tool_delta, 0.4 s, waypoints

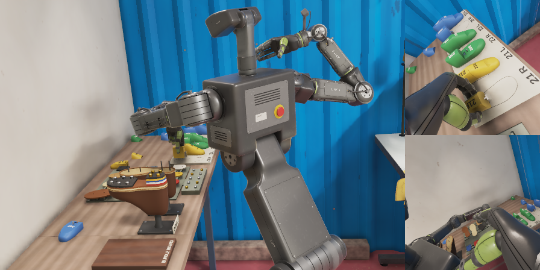R 227 209 1701, -66 40 -64, -72 -8 69, 96, tips 15 -12 123, 21 106 124, 4 106 125, -13 107 122, -28 104 102. L -168 640 1938, -4 97 -24, -12 -24 -96, 31, tips 15 -24 124, 23 -70 126, 6 -69 125, -10 -43 56, -22 -42 51. Base. Camera 694, -3 29 96, 100 9 0

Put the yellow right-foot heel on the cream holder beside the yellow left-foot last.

R500500500t500500500 L500497510501500501485t503474492i498516496m500513495r500500500l501500500 B500500500
